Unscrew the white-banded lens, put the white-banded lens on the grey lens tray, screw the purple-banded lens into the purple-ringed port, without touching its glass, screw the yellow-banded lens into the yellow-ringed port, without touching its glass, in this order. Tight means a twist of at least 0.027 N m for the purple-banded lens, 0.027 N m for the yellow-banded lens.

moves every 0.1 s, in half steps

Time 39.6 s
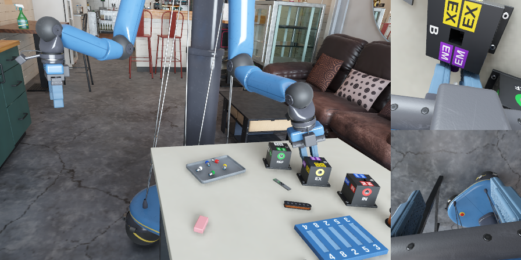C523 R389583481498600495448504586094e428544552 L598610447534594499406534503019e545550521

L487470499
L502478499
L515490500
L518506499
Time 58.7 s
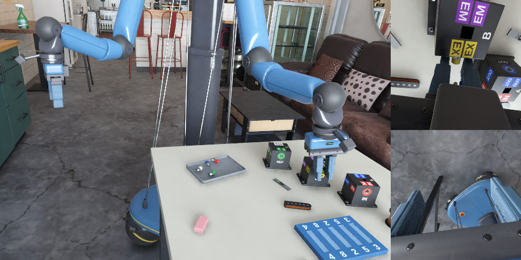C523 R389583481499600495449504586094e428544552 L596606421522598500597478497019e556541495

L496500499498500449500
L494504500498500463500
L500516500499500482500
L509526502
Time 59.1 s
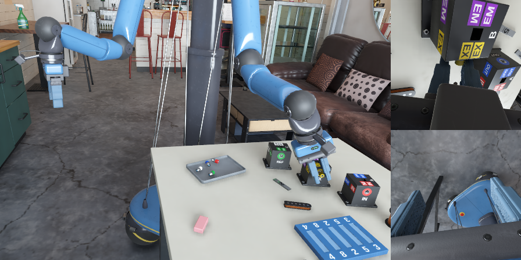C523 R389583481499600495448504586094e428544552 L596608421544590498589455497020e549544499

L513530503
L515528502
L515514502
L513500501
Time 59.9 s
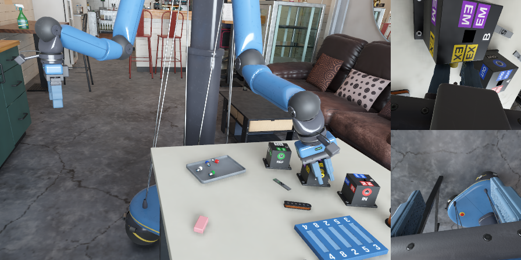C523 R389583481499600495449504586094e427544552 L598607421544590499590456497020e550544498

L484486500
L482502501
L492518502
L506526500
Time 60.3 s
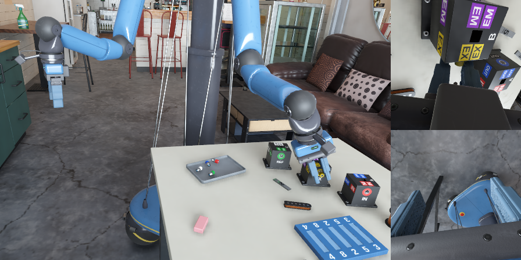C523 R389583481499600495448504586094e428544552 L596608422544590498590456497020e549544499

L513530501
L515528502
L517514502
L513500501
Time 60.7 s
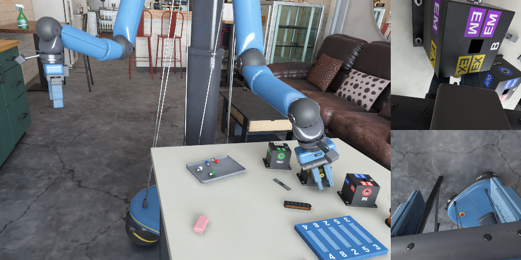C523 R389583481499600495449504586094e428544552 L599612422544590499590456497019e551543498

R500500500 L504484499
L496472501
L492466500
L488472501
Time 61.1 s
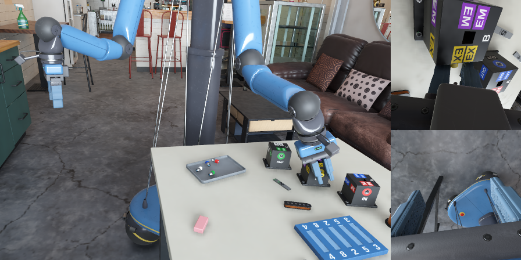C523 R389583481499600495449504586094e428544552 L598608422544590499590456497020e550544499

L484486500
L482502501
L492518502
L506526500
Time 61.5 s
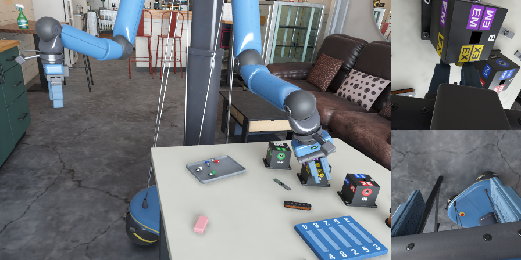C523 R389583481499600495448504586094e428544552 L596608422544590498590456497020e549544499

L513530501
L515528502
L517514502
L513500501
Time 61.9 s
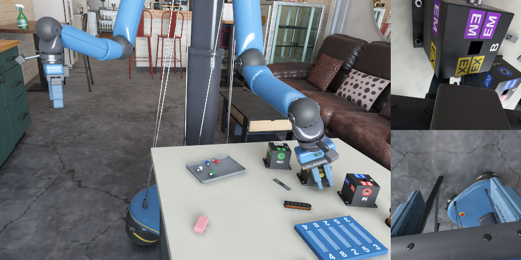C523 R389583481499600495449504586094e428544552 L599612422544590499590456497019e551543498

L504484499
L496472501
L492466500
L488472501
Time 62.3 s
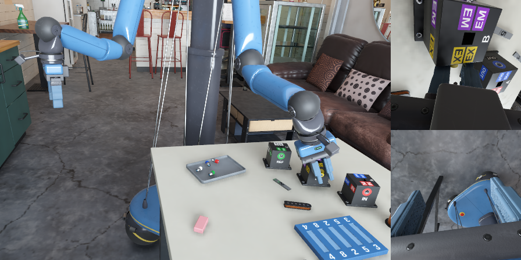C523 R389583481499600495449504586094e428544552 L598608422544590499590456497020e550544499

L484486500
L482502501
L494518502
L506526500
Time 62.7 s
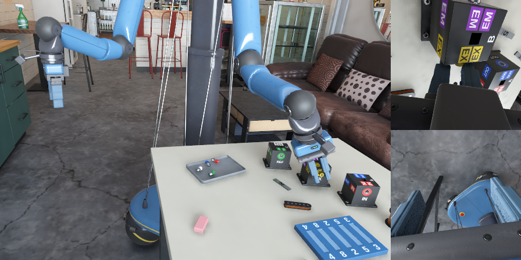C523 R389583481499600495448504586094e428544552 L596607422544590498590456497020e549544500

L513530501
L515528500
L517514502
L513502503
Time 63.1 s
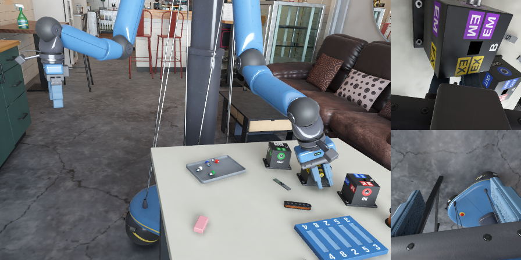C523 R389583481499600495449504586094e428544552 L599612423544590499590456497019e551543498

L506486498
L496472499
L491464498
L488466501
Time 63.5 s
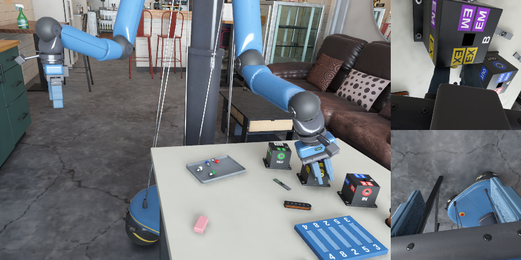C523 R389583481499600495449504586094e428544552 L598607422543590499590457497020e550544499

L488480501
L490494501
hold
L498502501
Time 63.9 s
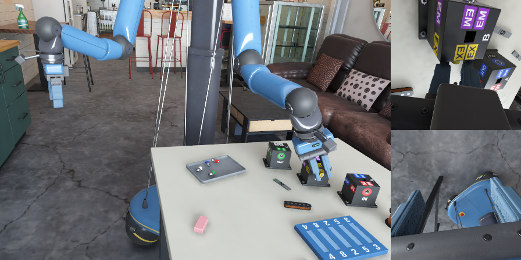C523 R389583481499600495448504586094e428544552 L596606422544590499590456497019e549544500

hold
hold
L498500501500500500495
hold
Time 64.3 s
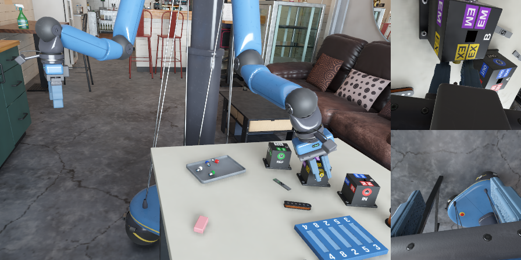C523 R389583481499600495448504586094e428544552 L596606422544590499590456497019e549544500

hold
L501500502500500500495
hold
L501500502500500500497
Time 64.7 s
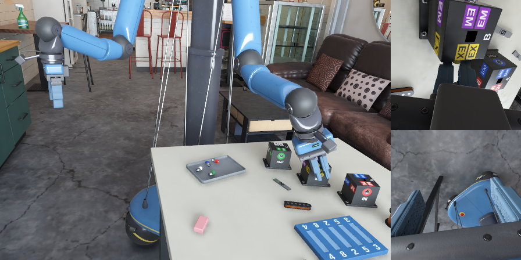C523 R389583481499600495449504586094e428544552 L596606422544590499590456497012e549544500

hold
L500500500500500500497
L500500500501500502500
L500500500501500510500
L500500500502500522500
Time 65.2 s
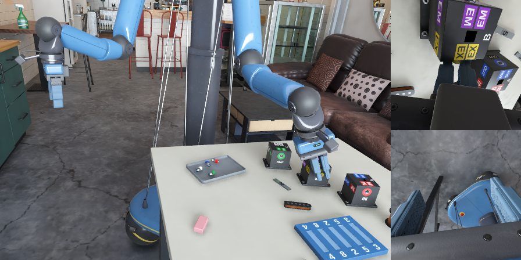C523 R389583481499600495449504586094e428544552 L596606422541591499591459497011e550544499

L500502500501500535500
L498502501500500546500
L498500501501500549500
L498500501501500549500
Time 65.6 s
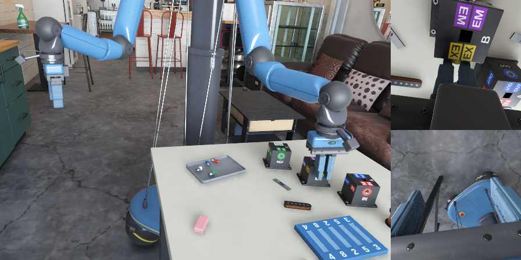C523 R389583481499600495448504586094e428544552 L596606422505600500600495497011e557541495

L498500501501500548500
L498498501501502548500
L500498500501502549500
L500498500502500547500
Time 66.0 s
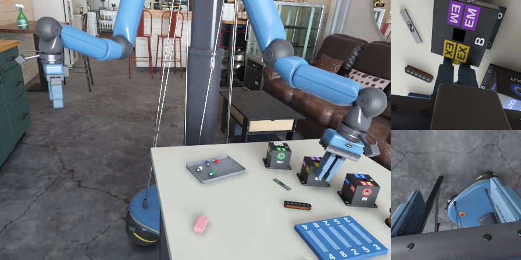C523 R389583481499600495449504586094e428544552 L595606422467594501594533497011e570533487

L500498500502500537500
L502496499501500525500
L502496499499500513500
hold
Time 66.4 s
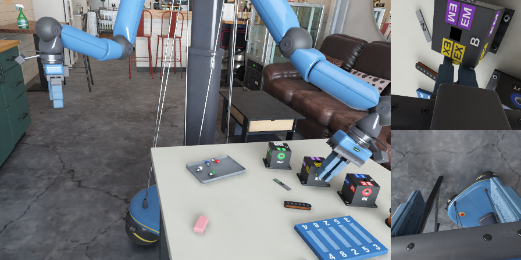C523 R389583481499600495449504586094e428544552 L595606422451587501587549497011e579523480

hold
L502498501501500498511
hold
L502498501500500500500
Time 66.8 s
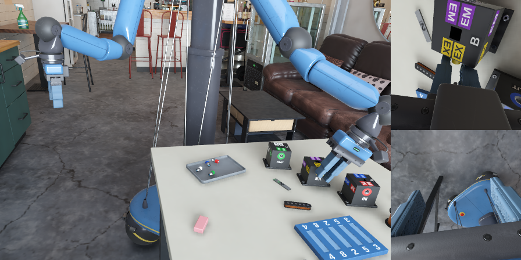C523 R389583481499600495449504586094e428544552 L595606422452588502588548497022e579523480

hold
L500496500
L506484498
L511468495501500496506
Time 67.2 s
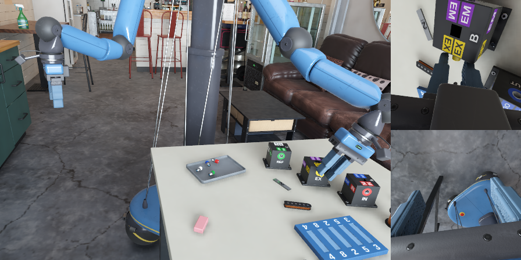C523 R389583481499600495448504586094e428544552 L596604422452588501587548497022e579523481

L517448493501500487500
L516434491499502480509
L502440493499502467500
L486456495501500458510
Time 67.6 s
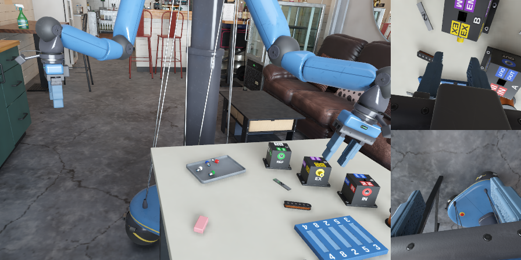C523 R389583481499600495448504586094e428544552 L599592420467594501594533496037e573530485

L475468499499500452500
L473472499499500451509
L471474500499500451500
L471474500499500451509
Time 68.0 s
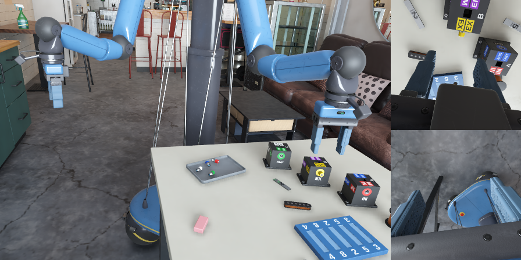C523 R389583481499600495449504586094e428544552 L592584420508600499600492497063e559539492

L469474500499500451500
L471472500499500451505
L477476500499500459500
L482482501500500471500
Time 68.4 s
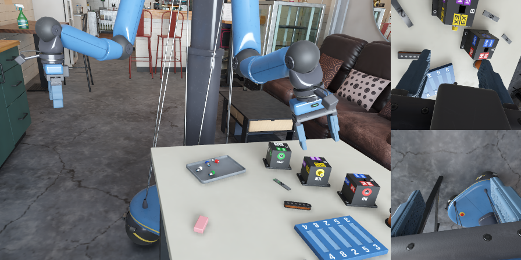C523 R389583481499600495449504586094e428544552 L587579420540592498592460497070e548543497

L490490501500500485500
hold
hold
hold
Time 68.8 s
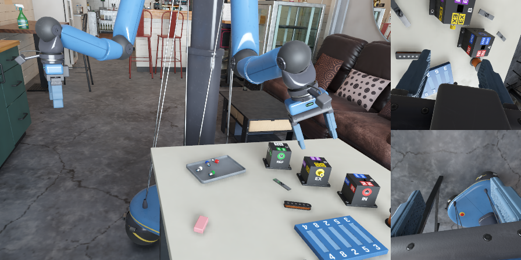C523 R389583481499600495448504586094e428544552 L586578420544590498590456497070e546544498

hold
L500500500
hold
hold
hold
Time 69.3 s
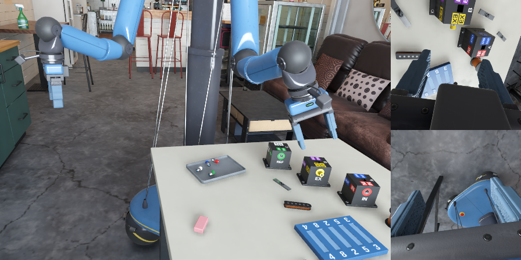C523 R389583481499600495449504586094e428544552 L586578420544590498590456497070e546544498

hold
hold
hold
hold
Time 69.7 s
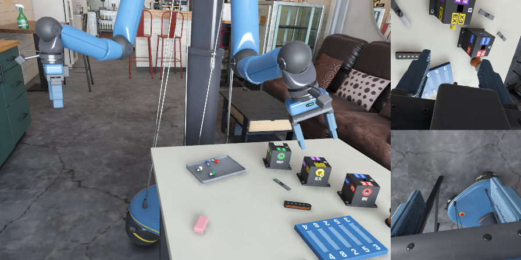C523 R389583481499600495449504586094e428544552 L586578420543590498590456497070e546544498

hold
hold
hold
hold
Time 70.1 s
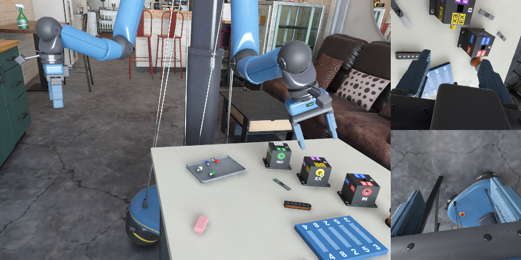C523 R389583481499600495449504586094e428544552 L586578420544590498590456497070e546544498

done
